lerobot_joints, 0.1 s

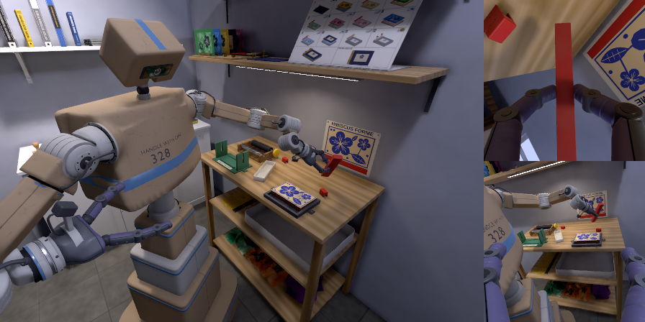R joints -9 57 54 115 -84 60 158, 263 -320 335, 20 98 -7, 95 -21 -24, 126, tips 0 -74 146, 0 74 147. L joints 69 31 -61 78 -67 -74 11, 615 370 142, 67 47 -57, -15 84 52, 12, tips 0 15 144, 0 -13 145. Torso joints 498. Base. Camera 597 -592 634, -33 82 -46, 93 37 -1
{"right_j1.pos": -8.6, "right_j2.pos": 57.3, "right_j3.pos": 53.7, "right_j4.pos": 115.3, "right_j5.pos": -83.9, "right_j6.pos": 59.8, "right_j7.pos": 157.5, "right_grip.pos": 100, "right_thumb_x.pos": 0.0, "right_thumb_y.pos": -74.4, "right_thumb_z.pos": 146.1, "right_index_x.pos": 0.0, "right_index_y.pos": 73.7, "right_index_z.pos": 146.7, "left_j1.pos": 68.8, "left_j2.pos": 31.2, "left_j3.pos": -61.5, "left_j4.pos": 77.9, "left_j5.pos": -67.2, "left_j6.pos": -74.2, "left_j7.pos": 10.7, "left_grip.pos": 10, "left_thumb_x.pos": 0.0, "left_thumb_y.pos": 15.4, "left_thumb_z.pos": 144.3, "left_index_x.pos": 0.0, "left_index_y.pos": -13.4, "left_index_z.pos": 145.3, "t1.pos": 497.6, "forward.pos": 0.0, "left.pos": 0.0, "turn_left.pos": 0.0}

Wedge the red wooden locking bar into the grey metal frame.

{"right_j1.pos": -8.6, "right_j2.pos": 57.3, "right_j3.pos": 53.7, "right_j4.pos": 115.3, "right_j5.pos": -83.9, "right_j6.pos": 59.8, "right_j7.pos": 157.5, "right_grip.pos": 100, "right_thumb_x.pos": 0.0, "right_thumb_y.pos": -74.4, "right_thumb_z.pos": 146.1, "right_index_x.pos": 0.0, "right_index_y.pos": 73.6, "right_index_z.pos": 146.8, "left_j1.pos": 71.1, "left_j2.pos": 32.2, "left_j3.pos": -65.1, "left_j4.pos": 79.7, "left_j5.pos": -67.4, "left_j6.pos": -70.6, "left_j7.pos": 4.2, "left_grip.pos": 0, "left_thumb_x.pos": 0.0, "left_thumb_y.pos": -13.9, "left_thumb_z.pos": 127.4, "left_index_x.pos": 0.0, "left_index_y.pos": 28.8, "left_index_z.pos": 116.0, "t1.pos": 497.6, "forward.pos": 0.0, "left.pos": 0.0, "turn_left.pos": 0.0}
